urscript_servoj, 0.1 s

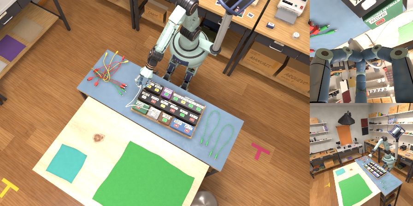R joints 11 6 126 -41 -2 4, 506 -95 160, 65 -12 -75, 70 49 53, 1, tips 0 -6 131, 9 4 133, -8 4 133. Torso joints 255. Base. Camera 1095 351 1626, -34 -18 -92, -52 85 2
servoj([0.1856, 0.1026, 2.1987, -0.7101, -0.0404, 0.0760])
rq_move(254)
set_thumb([0.000, -0.006, 0.131])
set_index([0.009, 0.004, 0.133])
set_middle([-0.008, 0.004, 0.133])
set_torso([0.255])
set_base([0.000, 0.000, 0.0000])

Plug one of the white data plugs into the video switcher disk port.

servoj([0.2066, 0.1361, 2.2202, -0.8755, -0.2008, 0.3437])
rq_move(255)
set_thumb([0.000, 0.001, 0.125])
set_index([-0.005, -0.003, 0.121])
set_middle([0.006, -0.004, 0.121])
set_base([0.000, 0.000, -0.0001])
